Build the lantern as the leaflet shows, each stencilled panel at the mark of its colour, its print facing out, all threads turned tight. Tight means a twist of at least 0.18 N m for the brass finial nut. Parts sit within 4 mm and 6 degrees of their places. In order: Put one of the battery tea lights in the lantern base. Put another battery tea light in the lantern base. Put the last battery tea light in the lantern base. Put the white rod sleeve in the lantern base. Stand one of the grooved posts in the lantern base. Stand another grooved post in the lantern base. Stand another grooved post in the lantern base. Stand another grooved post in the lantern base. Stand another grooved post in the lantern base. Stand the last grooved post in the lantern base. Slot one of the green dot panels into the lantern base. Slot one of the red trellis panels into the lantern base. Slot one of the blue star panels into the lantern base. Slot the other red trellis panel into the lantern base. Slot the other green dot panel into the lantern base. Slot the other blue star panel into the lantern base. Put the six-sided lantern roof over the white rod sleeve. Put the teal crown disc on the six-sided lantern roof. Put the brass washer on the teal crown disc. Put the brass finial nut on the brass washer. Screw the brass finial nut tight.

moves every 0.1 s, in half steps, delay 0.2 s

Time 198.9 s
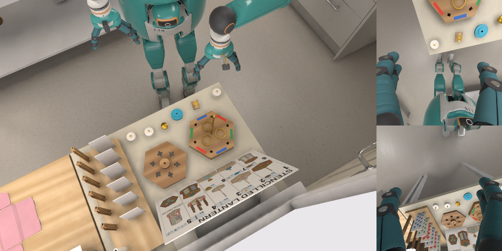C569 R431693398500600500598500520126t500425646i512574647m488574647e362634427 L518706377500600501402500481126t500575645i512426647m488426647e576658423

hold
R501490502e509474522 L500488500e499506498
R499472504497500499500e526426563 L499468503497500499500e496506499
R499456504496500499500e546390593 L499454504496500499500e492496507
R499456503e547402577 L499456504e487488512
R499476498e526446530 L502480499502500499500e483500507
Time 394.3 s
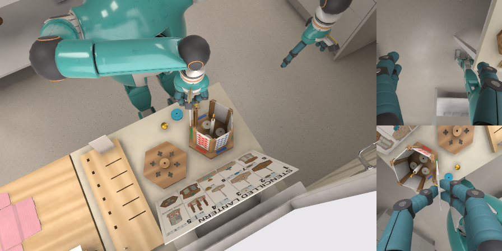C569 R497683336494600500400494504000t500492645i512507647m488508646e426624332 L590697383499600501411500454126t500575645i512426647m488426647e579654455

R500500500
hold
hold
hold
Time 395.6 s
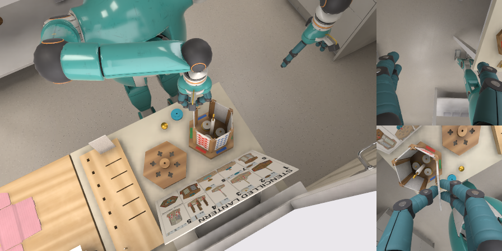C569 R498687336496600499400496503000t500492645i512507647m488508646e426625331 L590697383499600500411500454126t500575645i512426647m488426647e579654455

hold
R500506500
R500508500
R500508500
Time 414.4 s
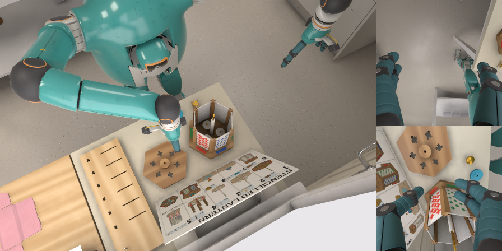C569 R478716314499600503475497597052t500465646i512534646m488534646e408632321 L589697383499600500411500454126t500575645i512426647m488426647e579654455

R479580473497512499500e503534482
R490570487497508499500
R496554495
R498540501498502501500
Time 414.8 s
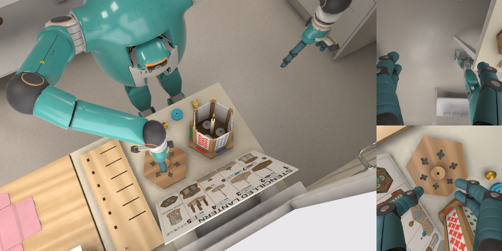C569 R471733306500600501484499599052t500465646i512534646m488534646e407638317 L590697383500600500411500454126t500575645i512426647m488426647e579654456

R500522500
hold
R500502500
hold
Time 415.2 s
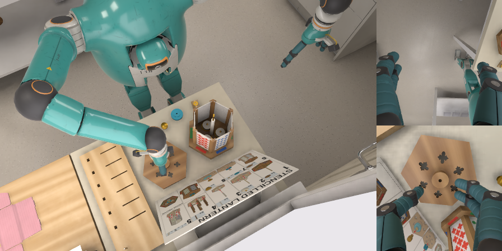C569 R470741305500600500486500599052t500465646i512534646m488534646e409641316 L590697383499600500411500454126t500575645i512426647m488426647e579654455

hold
R500516500t500502500i500499500m500499500
R500534500t500506499i500496500m500496500
R500548500t500502500i500499500m500499500
R500548500t500505499i500496500m500496500
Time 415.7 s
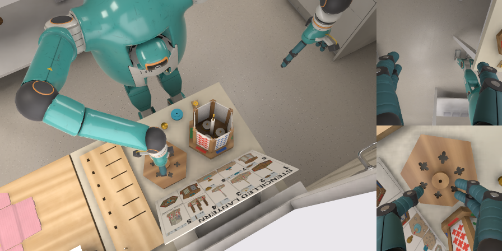C569 R470743305500600500486500599051t500466646i512533646m488534646e410643315 L590697383499600500411500454126t500575645i512426647m488426647e579654455

R500536500t500498500i500501500m500500501
R501520502i500501500
R501508502i500501500m500501500
R500504500
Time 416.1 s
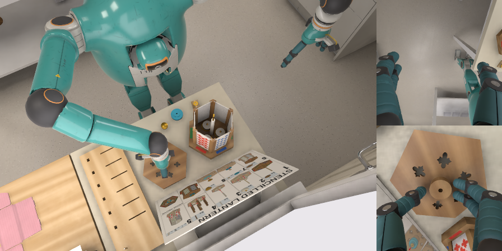C569 R470752305500600500486500599045t500469645i512531646m488531647e412648314 L590697383499600500411500454126t500575645i512426647m488426647e579654455

Rm500501500
hold
Rt500504500i500496500m500497500
Rt500511500i500490500m500490500
Rt500508499i500494499m500494499
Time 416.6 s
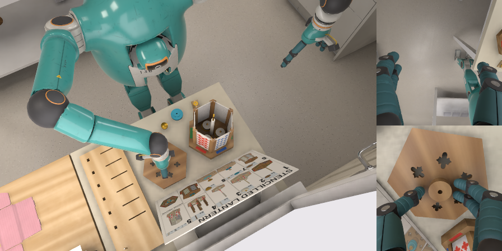C569 R471753305500600500486500599048t500467645i512532646m488531646e412648314 L590697383499600500411500454126t500575645i512426647m488426647e579654455

Rt500519494i500484496m500484496
Rt500528487i500476492m500476492
Rt500529486i500476492m500476492
R500496500t500529487i500476492m500476492
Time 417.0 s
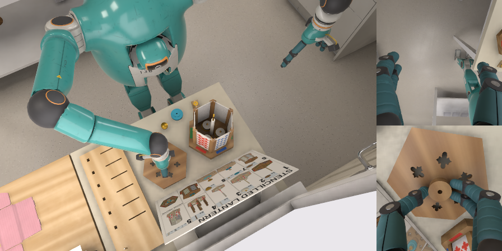C569 R471753305500600500486500599029t500477644i512524645m488523645e412648314 L590697383499600501411500454126t500575645i512426647m488426647e579654455

R500484500t500529486m500477492
R500464500
R502438499500500500500
R500416500
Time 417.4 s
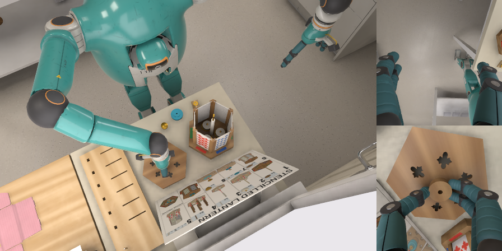C569 R470752305500600500486500599027t500478644i512523645m488522646e412647314 L590697383499600500411500454126t500575645i512426647m488426647e579654455

R500396500t500528487
R503384501e474444525
R508380504e479446527
R514382510t500527488i500478492m500478492e487454527
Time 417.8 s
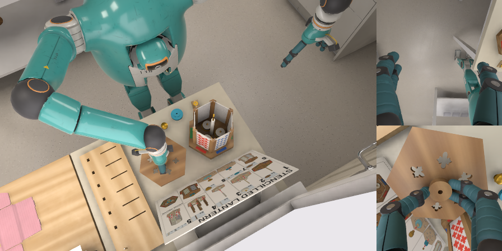C569 R470734305500600499486501599027t500478644i512523646m488522646e406638317 L590697383499600500411500454126t500575645i512426647m488426647e579654455

R529386520e505458528
R547398531e529460531
R569422546
R587444557
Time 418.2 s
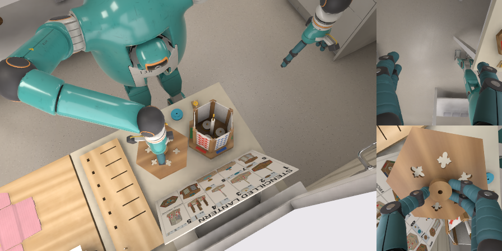C569 R475705309500600500486500599027t500478644i512523646m488522646e406625325 L589697383500600500411500454126t500575645i512426647m488426647e579654455

R597470564500498500500
R600490565
R596502564
R590508560
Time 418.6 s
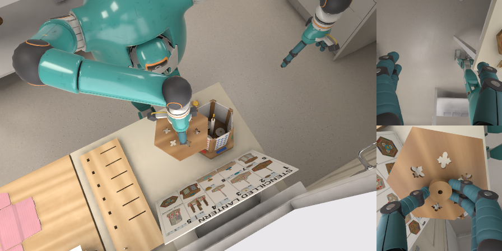C569 R492695320500600500485500599027t500478644i512523646m488522646e419623330 L590697383500600501411500454126t500575645i512426647m488426647e579654455

R574514548
R556520537
R529524520e529510514
R508524506e514506504
